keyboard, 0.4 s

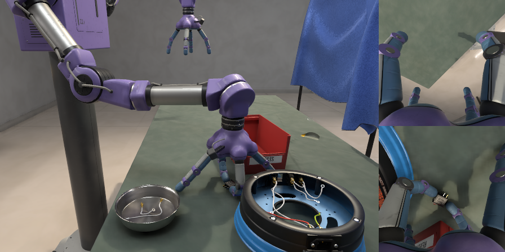R 114 402 642, 0 100 -2, -19 2 98, 36, tips 0 -28 163, 145 0 159, 0 27 162, -146 0 157. L -4 61 1448, 0 100 0, -13 0 -99, 195, tips 0 110 179, 110 0 179, 0 -110 179, -110 0 179. Camera 1152, 0 32 95, 100 0 0

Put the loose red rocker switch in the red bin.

R> x13 thumb 0 9 0 middle 0 -7 1
